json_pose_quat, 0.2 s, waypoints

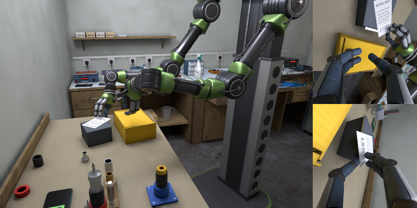R 745 -210 84, 62 69 -37, 31 22 93, 8, tips 0 -17 147, 12 8 147, -12 9 147. L 658 -57 153, 8 -49 -87, 13 -86 50, 15, tips 0 16 146, 12 -16 147, -12 -16 147. Base. Camera 980 752 485, -47 -81 -34, -86 50 0
{"right": {"position": [0.745, -0.210, 0.084], "rotation": [0.180, 0.329, 0.759, 0.533], "gripper": 0.008, "thumb": [0.000, -0.017, 0.147], "index": [0.012, 0.008, 0.147], "middle": [-0.012, 0.009, 0.147]}, "left": {"position": [0.658, -0.057, 0.153], "rotation": [0.255, 0.964, 0.072, 0.022], "gripper": 0.015, "thumb": [0.000, 0.016, 0.146], "index": [0.012, -0.016, 0.147], "middle": [-0.012, -0.016, 0.147]}, "base": [0.000, 0.000, 0.000]}

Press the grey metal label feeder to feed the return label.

{"right": {"position": [0.744, -0.208, 0.087], "rotation": [0.179, 0.328, 0.757, 0.536], "gripper": 0.000, "thumb": [0.000, -0.007, 0.145], "index": [0.012, 0.005, 0.147], "middle": [-0.012, 0.005, 0.147]}, "left": {"position": [0.658, -0.058, 0.154], "rotation": [0.258, 0.963, 0.070, 0.021], "gripper": 0.006, "thumb": [0.000, 0.011, 0.146], "index": [0.012, -0.011, 0.147], "middle": [-0.012, -0.011, 0.147]}}
